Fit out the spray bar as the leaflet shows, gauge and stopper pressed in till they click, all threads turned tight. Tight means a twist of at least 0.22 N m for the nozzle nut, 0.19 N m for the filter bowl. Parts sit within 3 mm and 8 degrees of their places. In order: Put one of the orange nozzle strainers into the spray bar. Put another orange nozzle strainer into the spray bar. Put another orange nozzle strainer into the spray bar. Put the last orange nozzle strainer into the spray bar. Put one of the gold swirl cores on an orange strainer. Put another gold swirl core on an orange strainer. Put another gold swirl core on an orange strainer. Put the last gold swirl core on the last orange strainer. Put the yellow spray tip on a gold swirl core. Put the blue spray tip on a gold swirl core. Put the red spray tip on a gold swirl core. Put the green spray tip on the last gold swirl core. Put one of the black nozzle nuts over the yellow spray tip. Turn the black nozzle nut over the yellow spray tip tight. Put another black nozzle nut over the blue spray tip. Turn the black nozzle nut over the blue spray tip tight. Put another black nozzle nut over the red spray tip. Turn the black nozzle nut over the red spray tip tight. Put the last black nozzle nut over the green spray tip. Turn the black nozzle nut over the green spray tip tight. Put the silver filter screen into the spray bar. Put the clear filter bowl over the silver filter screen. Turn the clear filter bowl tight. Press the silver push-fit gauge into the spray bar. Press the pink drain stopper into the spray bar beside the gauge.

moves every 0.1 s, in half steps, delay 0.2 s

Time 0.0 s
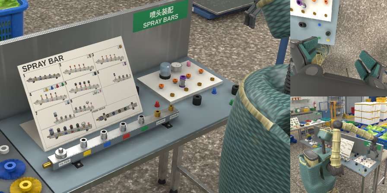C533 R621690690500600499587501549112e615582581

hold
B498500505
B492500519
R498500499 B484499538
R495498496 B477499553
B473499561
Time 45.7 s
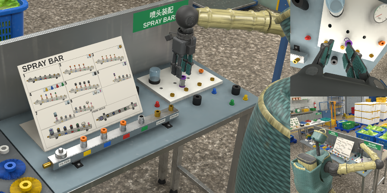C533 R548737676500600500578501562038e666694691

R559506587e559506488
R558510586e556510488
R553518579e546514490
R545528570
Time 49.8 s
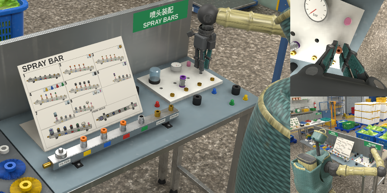C533 R571748711500600500578500562017e688700687

R448456420
R442472411e450488512
R441486407e444494512
R441492407e443490511
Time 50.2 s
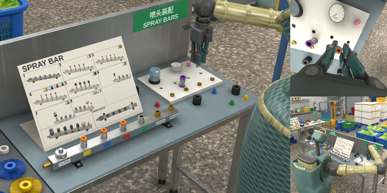C533 R564737700500600500578500562017e682695688

R439492406e438486509
R440492404e434488508
R440492404e430490507
R439494406e421490505
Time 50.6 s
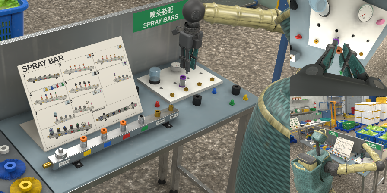C533 R551734680500600500578500562017e669693691

R439494406e422490503
R441494407e418488499
R442492406e418484496
R441492407e413484492
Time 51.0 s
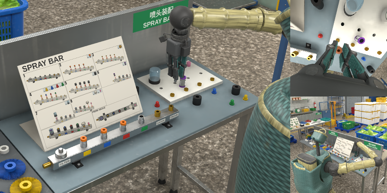C533 R538733660500600500578500562017e653690692

R441494407e409486488
R441494407e407486484
R441492407e410484481
R440494404e408486477
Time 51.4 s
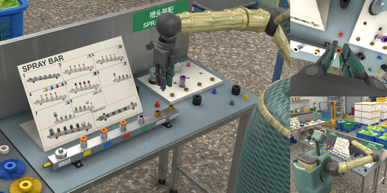C533 R526732640501600500578499562017e633687690

R442496409e411486474
R445500414e413490471
R456506429e429496475
R467512450e448504480
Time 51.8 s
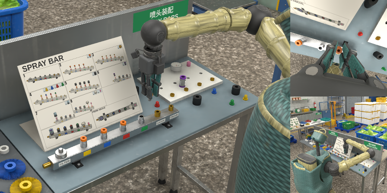C533 R513730620501600500578499562017e612684685

R483512471
R492510488
hold
hold
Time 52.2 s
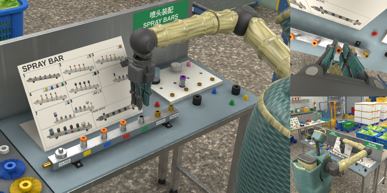C533 R505732609501600500578499562017e600683681

R501500499
hold
hold
hold
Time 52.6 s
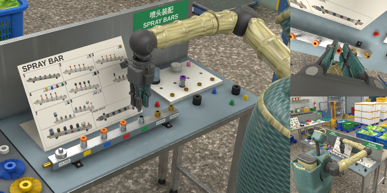C533 R505733608500600500578500562017e600684681

hold
hold
R501500501
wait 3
R504504490
R510508482
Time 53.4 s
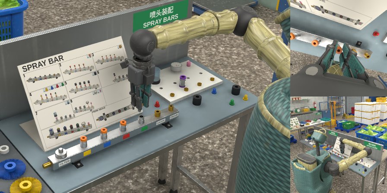C533 R505733608500600500578500562017e600684681

R510508482
R505508488
R502512494e499512501
R501518499e499516501
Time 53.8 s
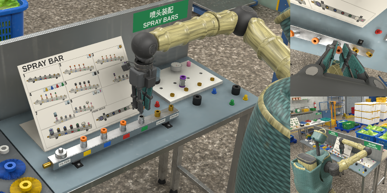C533 R507734606500600500578500562017e600683681

R500522500e500516503
R500524500e500514503
R499524499
R500520500
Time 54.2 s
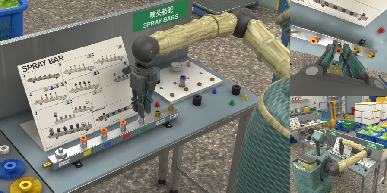C533 R507738605500600500578500562017e600686681

R500510500
hold
hold
R500500500501500501521
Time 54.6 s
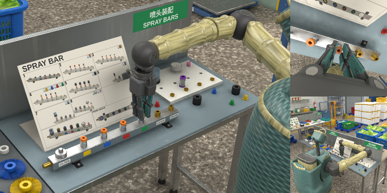C533 R507742605500600500578500562017e600688681

hold
hold
R499500499
R499496499
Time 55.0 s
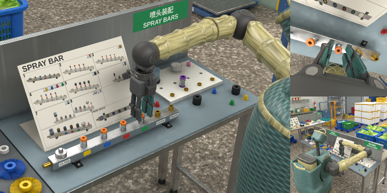C533 R507742605500600500578500562039e600687681

R500486500
R506476508e509494502
R513466522e526490510
R525474547499500499497e546492517
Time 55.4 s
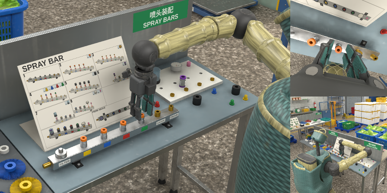C533 R507740605500600501578500562038e600687681

R538488571e574502528
R546506589e587516532
R550518595e591522530
R550522595e594522527
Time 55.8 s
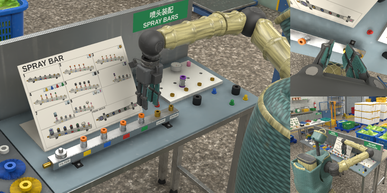C533 R514736617500600500578500562035e610686685

R549524592e591520521
R549524592e589520517
R549524592e587518513
R548524591e583516509
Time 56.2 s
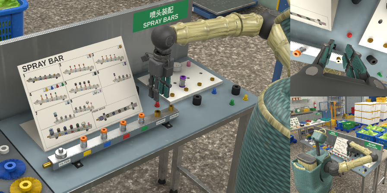C533 R524741637500600500578500562035e629690690

R545522585e577518507
R538518571e561516503
R527514551e544510502
R516508530e524504500
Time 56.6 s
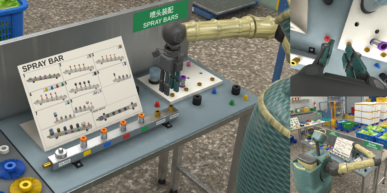C533 R535746656500600499578500562035e647695692

R508504515
R503500505
hold
hold
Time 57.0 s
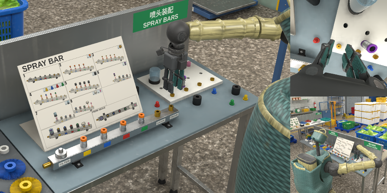C533 R538748663500600500578500562035e654696692

R499500499
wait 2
R499512499
R499524499
R500534500
R500534500e501520501
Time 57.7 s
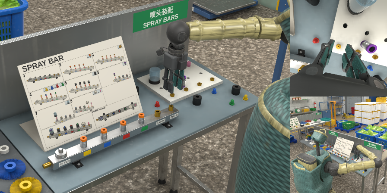C533 R538749663500600500578500562035e654696692

R500524500
R499512499
hold
hold
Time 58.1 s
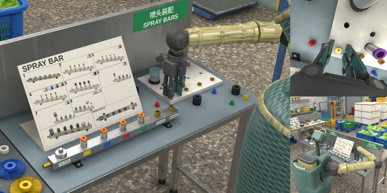C533 R538755663500600500578500562035e654699693

R500500500501500501475
hold
hold
hold
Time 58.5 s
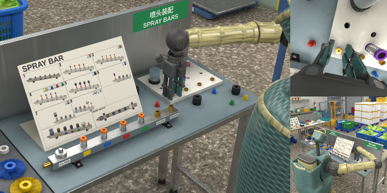C533 R538756663500600500578500562032e654699693

R499498499
R499490499500500500495
R498478496
R489462485
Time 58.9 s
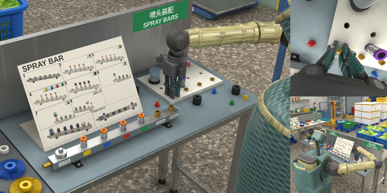C533 R538756663500600500578500562014e654699693

R476452470
R454454449e436478497
R438466431e416486495
R430476422e406486491
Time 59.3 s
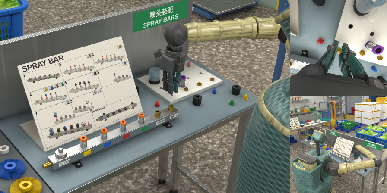C533 R534747659500600501578500562013e651695692

R430482419e404486487
R430484419e403486483
R430488419e405490480
R430488419e406488476
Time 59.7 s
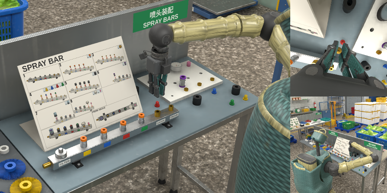C533 R520742642500600501578499562013e631692691

R430488419e403490470
R430486419e404488466
R430488419e406488462
R430488419e411484459
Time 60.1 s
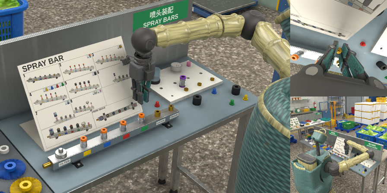C533 R504740625500600501578499562013e610689685

R429486421e412484454
R429486421e411490450
R430488419e412492446
R430490419e419488444
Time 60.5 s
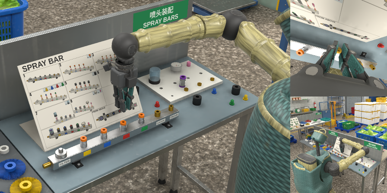C533 R489737608500600501578499562013e590686676

R430488419e420490440
R430486419e423492437
R431490421e424494432
R433494425e429496432
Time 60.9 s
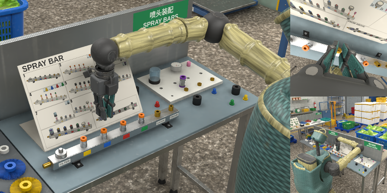C533 R473734591500600501578499562013e571684664

R441496431e440498438
R456504450
R473510468
R488510487
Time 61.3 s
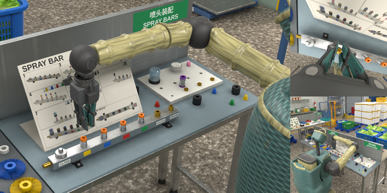C533 R460733575500600501578499562013e556683649

R496506496
hold
hold
hold
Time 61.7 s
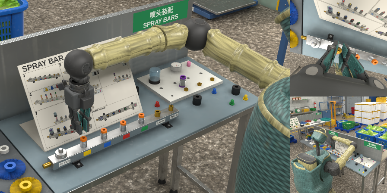C533 R457735572500600501578500562013e552683645

R504502496
R508504488
R513508482e500506500
R516508479e500508500
R512508484
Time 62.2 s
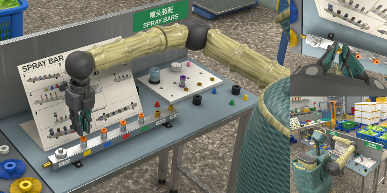C533 R458736571500600501578500562013e552683645

R504504493
R501508499
R500512500
R500514500
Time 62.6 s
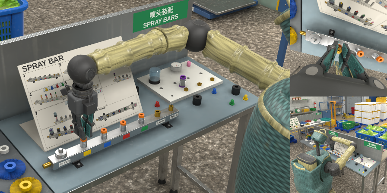C533 R460737568500600501578500562013e552684645

R501512499
R501508499
hold
hold
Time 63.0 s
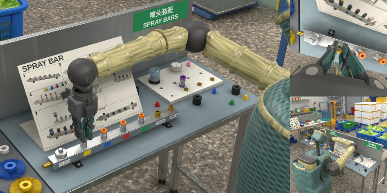C533 R460740568500600501578500562013e552685645

R500502500500500500522
hold
hold
hold
R500498500
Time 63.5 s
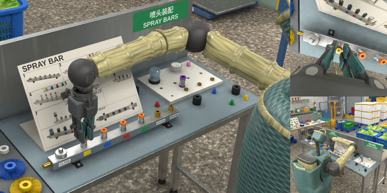C533 R460741568500600501578500562027e552685645

hold
R500496500
R500494500
R500488500e500500500
R500478500e500498500
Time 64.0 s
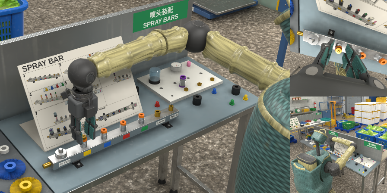C533 R460740568500600501578500562036e552685645

R507468507
R518460519
R538462539e536484537
R556472563e557492559
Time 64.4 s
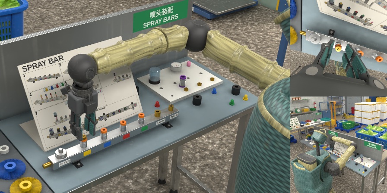C533 R460736569500600501578500562036e553684646

R570486581e572500572
R576496583e580504573
R576502583e582506570
R574506582e586506566
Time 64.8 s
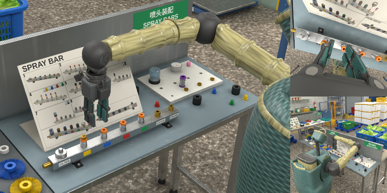C533 R472730581499600501578500562036e564681657

R575504585e587508561
R574504585e593506558
R575504585e594510554
R576506583e595514550
